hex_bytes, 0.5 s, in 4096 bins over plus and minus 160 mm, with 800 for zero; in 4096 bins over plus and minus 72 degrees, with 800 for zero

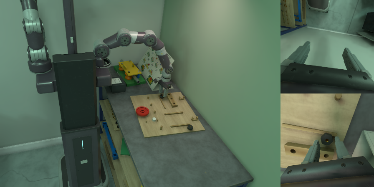R 256 1030 1471, -3 100 1, -59 -3 81, 44. L -676 715 1573, 0 100 0, -95 0 -33, 94. Base. Camera 1082, 5 58 81, 100 -8 0

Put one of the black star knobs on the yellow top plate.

7F980C80B80080080088C7F9804803800800800000800800800
